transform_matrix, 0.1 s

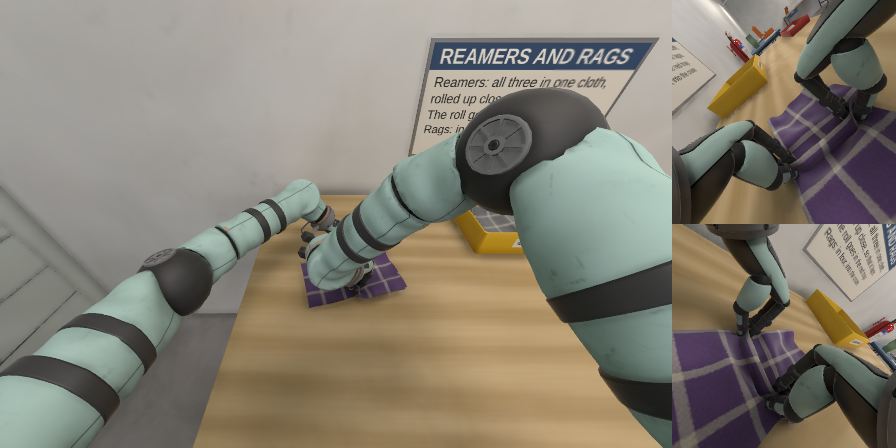R 528 -49 14, 7 3 -100, 64 -76 2, 0, tips 13 23 104, 18 36 103, 3 36 104. L 619 -25 13, -10 -3 -99, -21 98 -1, 0, tips 12 -32 104, 18 -42 105, 3 -36 102. Base. Head 0 30. Camera 173 1 490, 77 0 -64, 0 -100 0
right matrix: 0.761 0.644 0.073 0.528 0.644 -0.765 0.034 -0.049 0.078 0.022 -0.997 0.014; gripper: 0.000; thumb: 0.013 0.023 0.104; index: 0.018 0.036 0.103; middle: 0.003 0.036 0.104
left matrix: -0.972 -0.214 -0.095 0.619 -0.212 0.977 -0.030 -0.025 0.100 -0.009 -0.995 0.013; gripper: 0.000; thumb: 0.012 -0.032 0.104; index: 0.018 -0.042 0.105; middle: 0.003 -0.036 0.102
base: 0.000 0.000 0.000
head: 0.001 0.522

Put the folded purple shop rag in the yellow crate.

right matrix: 0.762 0.644 0.072 0.528 0.644 -0.765 0.033 -0.049 0.076 0.022 -0.997 0.017; thumb: 0.016 0.052 0.093; index: 0.014 0.021 0.095; middle: 0.005 0.029 0.099
left matrix: -0.972 -0.213 -0.096 0.620 -0.211 0.977 -0.030 -0.025 0.100 -0.009 -0.995 0.017; thumb: 0.016 -0.059 0.090; index: 0.016 -0.023 0.095; middle: 0.004 -0.033 0.100
head: 0.001 0.520
